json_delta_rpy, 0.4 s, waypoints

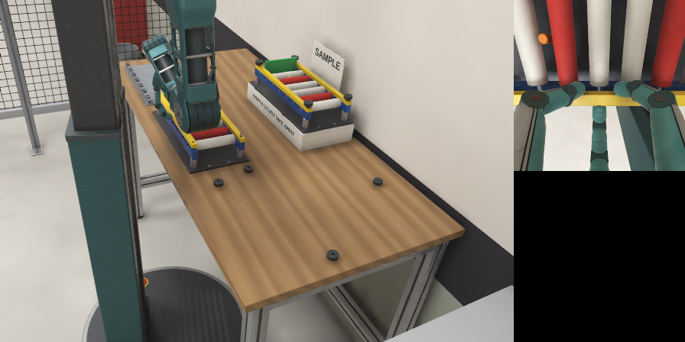R 58 264 88, 8 3 -100, -26 -96 -5, 32, tips 0 -30 154, 26 15 154, -12 7 153. Base. Camera 16 -981 756, 20 80 -57, 98 -19 7

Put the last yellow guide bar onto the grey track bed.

{"arm": {"position": {"x": -0.1, "y": 0.0, "z": -3.4}, "rotation": {"roll": -0.1, "pitch": 0.1, "yaw": 0.0}, "grip": 0.12, "thumb": {"thumb_x": 0.0, "thumb_y": 3.1, "thumb_z": -2.8}, "index": {"index_x": -4.0, "index_y": -2.0, "index_z": -1.8}, "middle": {"middle_x": 12.9, "middle_y": -6.9, "middle_z": -6.8}}}
